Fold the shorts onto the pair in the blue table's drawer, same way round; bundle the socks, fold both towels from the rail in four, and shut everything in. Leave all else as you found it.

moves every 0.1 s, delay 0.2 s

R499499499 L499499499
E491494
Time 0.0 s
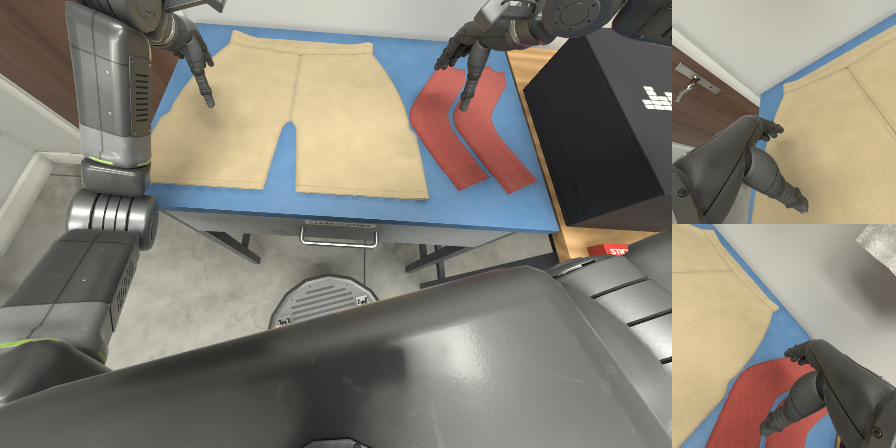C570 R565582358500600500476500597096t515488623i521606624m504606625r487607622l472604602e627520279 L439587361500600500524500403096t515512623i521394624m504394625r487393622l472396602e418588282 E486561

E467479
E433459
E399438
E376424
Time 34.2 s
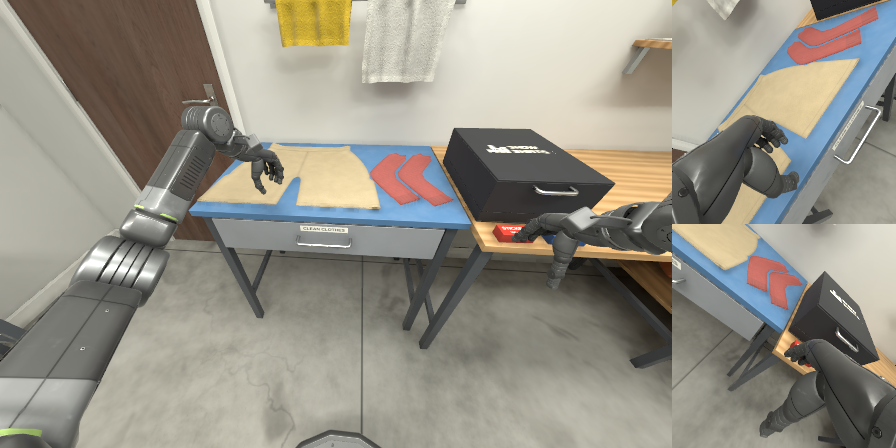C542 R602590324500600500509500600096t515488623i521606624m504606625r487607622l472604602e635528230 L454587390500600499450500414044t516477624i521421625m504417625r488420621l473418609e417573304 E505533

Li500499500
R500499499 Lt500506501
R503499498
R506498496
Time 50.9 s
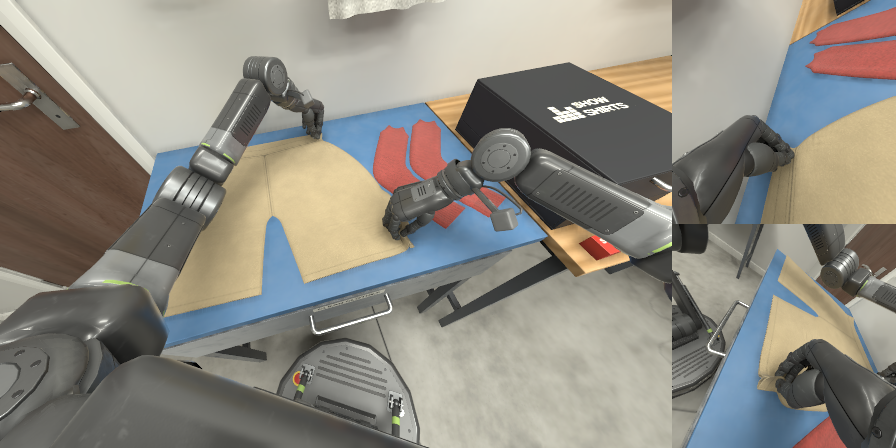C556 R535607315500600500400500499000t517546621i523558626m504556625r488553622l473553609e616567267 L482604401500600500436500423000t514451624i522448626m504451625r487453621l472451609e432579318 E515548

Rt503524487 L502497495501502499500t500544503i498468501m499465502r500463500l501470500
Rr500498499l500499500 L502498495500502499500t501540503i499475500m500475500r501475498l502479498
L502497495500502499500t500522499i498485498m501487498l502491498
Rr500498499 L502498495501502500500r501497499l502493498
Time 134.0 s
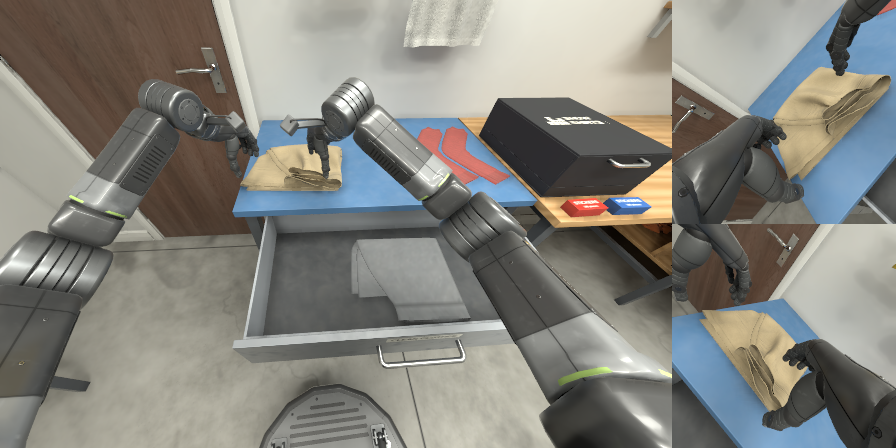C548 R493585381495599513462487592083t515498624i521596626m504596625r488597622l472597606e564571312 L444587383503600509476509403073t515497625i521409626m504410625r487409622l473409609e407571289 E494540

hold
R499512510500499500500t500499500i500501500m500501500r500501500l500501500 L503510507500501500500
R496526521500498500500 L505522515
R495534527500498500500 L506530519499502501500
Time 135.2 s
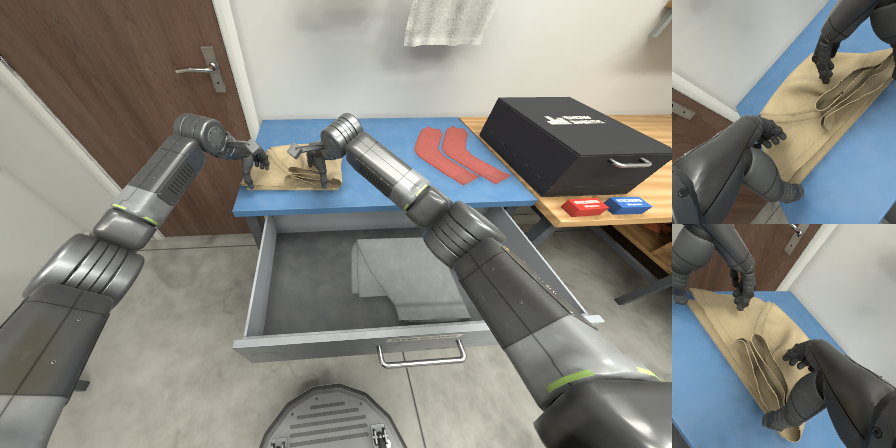C548 R490604393495599513459486590085t515497624i521597626m504596625r488597622l472596606e558576311 L446605391502600508473509404073t515497625i521409626m504410625r487409622l473409609e414576291 E494540

R501507499 L501507499
R501506499 L501506499
R501506498 L501505499
L500503499
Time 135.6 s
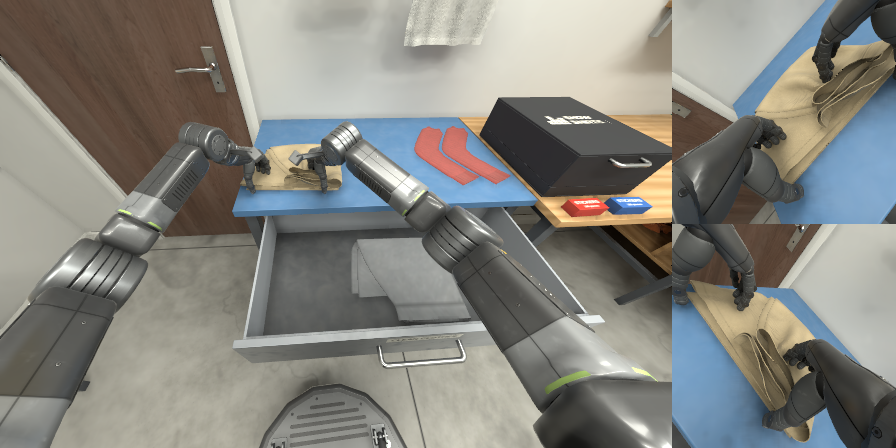C548 R490608393495599513459486590085t515497624i521597626m504597625r488597622l472596606e558578310 L446609391502600508473509404073t515497625i521409626m504410625r487409622l473409609e414578290 E494540

R501504499
L500503499
Ri501499500
R501504499500500500500
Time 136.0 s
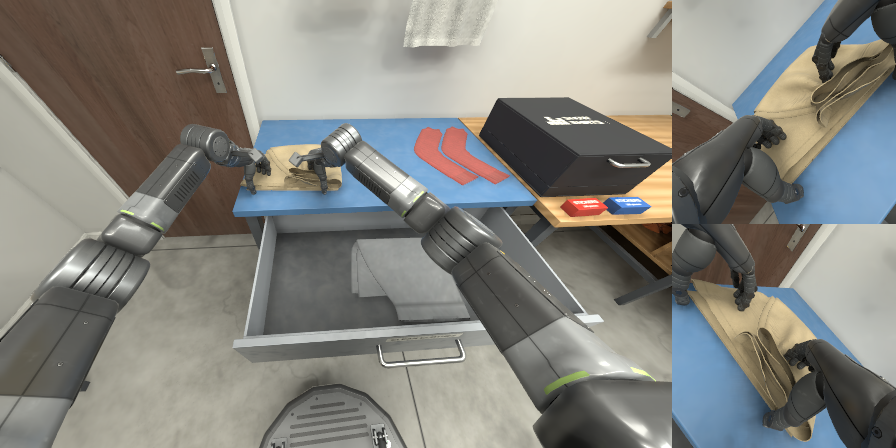C548 R490609393495599513459486590085t515497624i521597625m504597625r488597622l472596606e558578310 L446610391502600508473509404073t515497624i521409626m504410625r487409622l473409609e415578291 E494540

R501504499498500500500 L500503499498501500500t501500500
R500504500497500499500t501502500i500497500m500498500r500497500l500499500 L500503499497501501500t501498500i500501500m500502500r500502500l499500500
Rt501505501m500499500r500494500l500496501 Lt500497500i500499500m500501500r500505500l500503501
Rt500512501i499495501m500497500r500494500 Lt500490500i500503500m500503500r500505500
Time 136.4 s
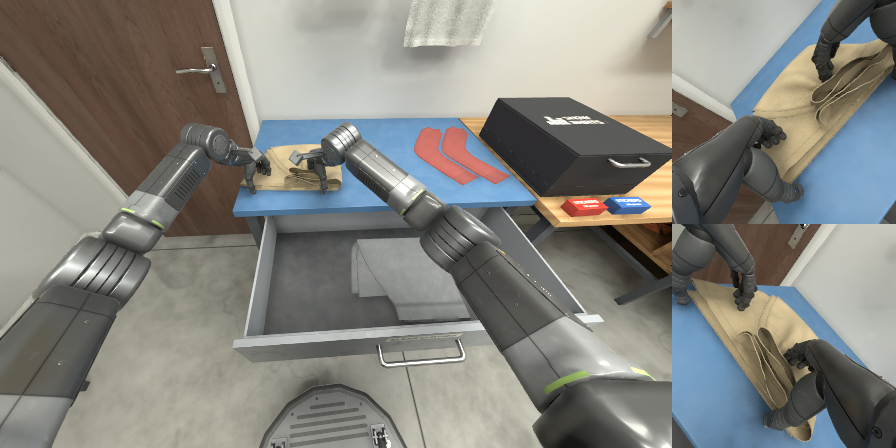C548 R490609393495599510459489591084t515497624i521597625m504597625r488597622l472596607e557578310 L446610391502600506472506404073t515497624i521409626m504410625r487409622l473409609e415578292 E494540

R501502498501500500500t501522501i499490501m500495500r500496500 Lt501479499i500509500m500506499l500502500
Rt501522500i500489501m500494500 L500502499501499499500t501476499i500512500m500507500r500502500l499501500
R501503499501500501500t502529497i500485500m500491500r500497500l500501500 Lt502473496i500516499m500511499r500505500l499504499
R501503499502500501500t502529494i500482499m500488499r500493500l500497500 L500502499501500500500t501486497m500510499r500509500l499506499
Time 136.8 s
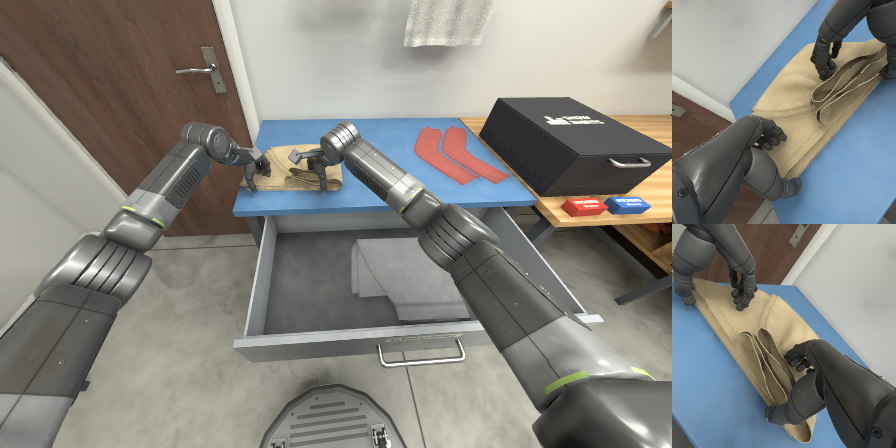C548 R490609393496599510459489591067t515509625i520590626m504593625r488591622l473589609e556577311 L446610391501600506472506404056t515484624i521415626m504413625r488414622l473414610e416577292 E494540

Rt501519495i500484498m500487499r500489500l500492500 Lt500499500i500508499m500509500r500512500l500510499
Rt500506498m500489499r500489500l499492500 Lt499508502i500503500m500506501r500510500l499506500
R502502498500500500500t499494501i500496499m500495500r500494500l499497500 L499501498500500500500t499510502i499500500m500502501r500504500l500503500
R502502498501500500500t499486503i500499500l500498500 Lt499509501i500499500m500500501r500498500l500498500
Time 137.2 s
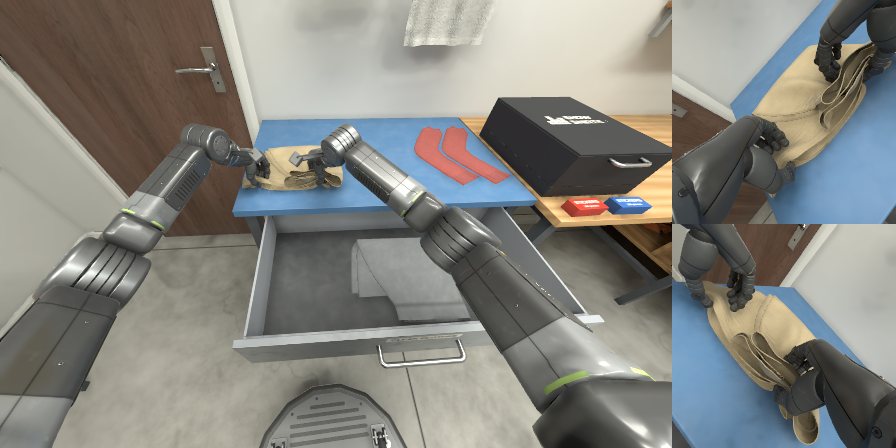C548 R490609393495599512459487590028t517536621i521577626m505582625r488584622l473585610e557578310 L446610391502600507473508404029t517468622i521425625m504423624r488423622l473422610e415578291 E494540

Rt498479503i500506500m499503501r500503500l500503500 Lt499509501i500498500m500498500r500495500l500496499
R501502499500500500500t499485503i500502501m499499501r499500500l500499500 L499502498500500500500t499506501i500500501m500501500r500498500l500498499
R501502499500500500500t499489501i500503500l500500499 Lt499505501
R501503498500500500500t499496501i500498500r500497500l500499500 Lt499501501i500502500m500503500r500503500l500503500
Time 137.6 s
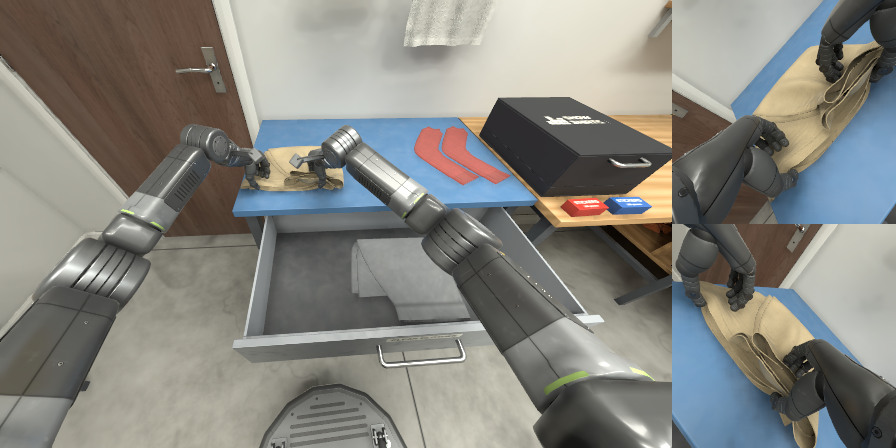C548 R490609393494599514459485590042t516522624i521578625m504580625r488579622l472582610e558579310 L446610391503600508472508404040t516478624i521424625m504424625r488424622l473422609e415578291 E494540

Rt500502500m500499500r500494500l500495500 L499502498500499500500t500497500i500503499m500502500r500506500l500506500
R502504499500500500500t500508499i500496500m500498499l500494500 Lt500489498i500507498m500503499r500506500
R502504499501500501500t501517497i500491499m500495499 L500503499501500500500t501480495i499511498m500506499l500504500
Rt502526493i500486498m500492498 Lt502474492i499514497m500508498r500502500l500502500
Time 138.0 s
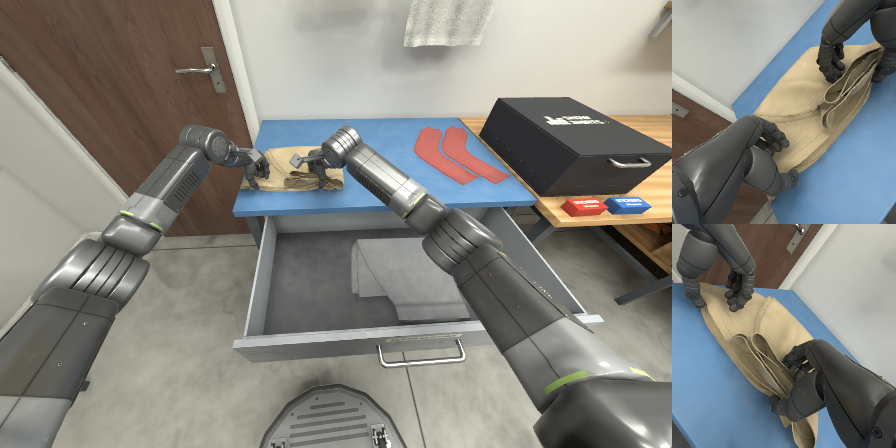C548 R490609393494599514459485590043t515520624i521577625m504579626r487575622l472578609e558579310 L446610391503600509473509404036t516477624i521427625m504425625r488428622l473426609e415579291 E494540

Rt503528490i500483496m501490498r500498500l500498500 Lt502477492i499514497m500509498r500503500l500503500
R502502498501501500500t502521491i500484496m500490498r500496500l500496500 Lt501484494i500512497m500508498r500504500l500504500
Rt501513495i499486497m500492499r500495500l500495500 L498501497t501492497m500506499r500505500l500505500
R502503498500500500500i499485497m500492499r500495500l500495500 L498501498501500500500i500511497m500506499r500505500l500505500
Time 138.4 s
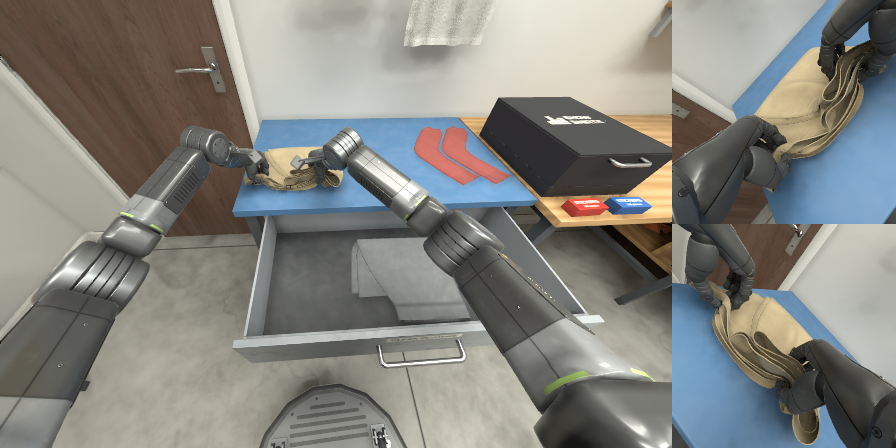C548 R490610393493598516459483590011t518544618i521569624m504572624r487572622l472574609e559580309 L446610391503599510473510404004t517453618i520436624m504433624r488432622l473430609e414579290 E494540

R502503498500500500500t500511496i499484496r500496500l500496500
Rt501513494i500483495m500491498r500495500l500496500 Lt501490496i499513497m500507499r500503500l500503500e498499499
R502504499500500500500t501514494 L499502498t501488495i499514496r500503499
Rt501515494i499483495m500491498l500498500 L498502498500499500500t501486494i499515495m500508498r500503499l500502500
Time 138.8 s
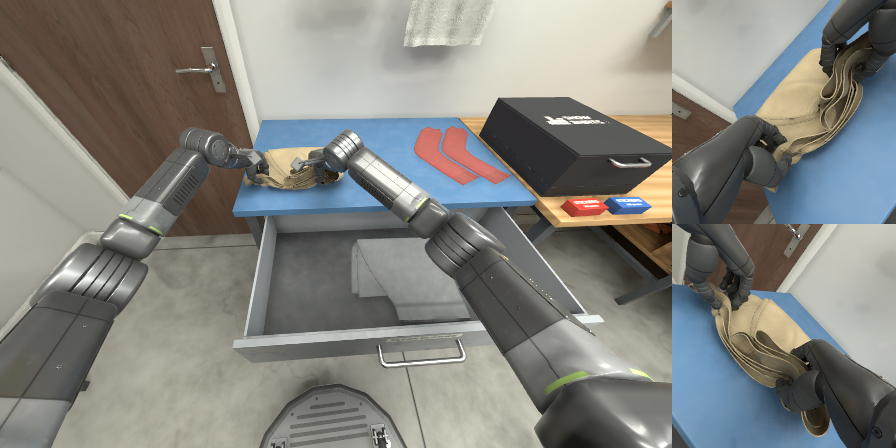C548 R490609393492598518459480589008t518545619i521567625m504569624r487567622l472568609e560581309 L446610391504599511472512405003t517454619i521437624m504435624r487437622l473436609e414580290 E494540

R502504498500500500500t500515493i499483495r501497499l500498500 Lt501484492i500516494m501509497r500504499l500502500
R503505498t501516492i499482494m501491497 L498503498t501483492i500517494l500502500
R503505499500501500500i500481494m501490497r500497500l501498500 L498503498500500501500l500502500
Rr500497500 Lm500509497r500503500
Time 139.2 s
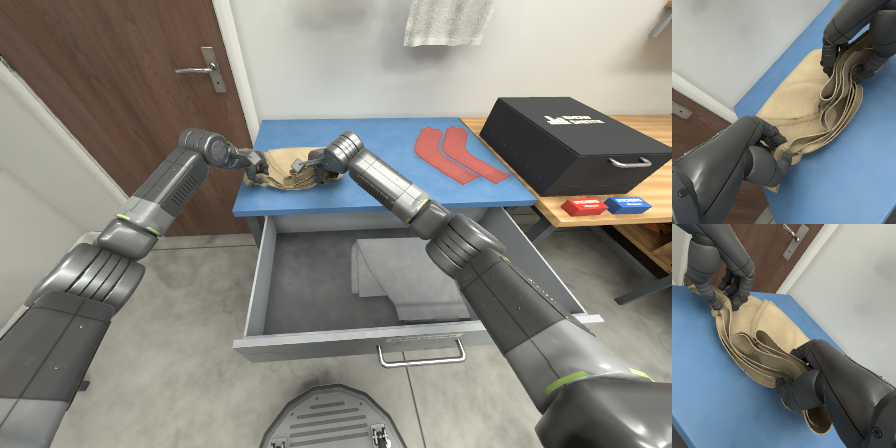C548 R490609393491598519459479589006t518546619i521567625m503568625r487565622l472565609e561582309 L446610391504599512473513405002t517454619i521438625m504436625r487439622l473438609e413580290 E494540

L499503499500500500500
R502506498500500499500t500517492r500497499l500499500 Ll500501500
Lt501482491
Li499518494r500503499
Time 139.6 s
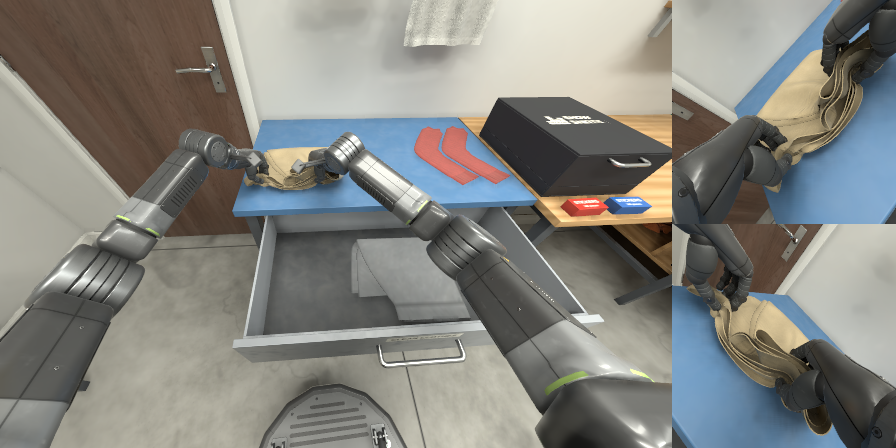C548 R490609393491597520460478589006t519546619i522567625m504567625r487564622l473563609e561582309 L446610391504599513472514405002t518454620i522438625m504437625r487440622l473440609e413580289 E494540

Ri499480494m500490497r500497499
Lm500510497
Rt500517491l500499500 Li498518493m500510496l500501500
Rt500518491m501489496r501497500 Lt501481490r501503499
Li498519493
L498504498
R502506499r500497499
Lt501480490l499501500
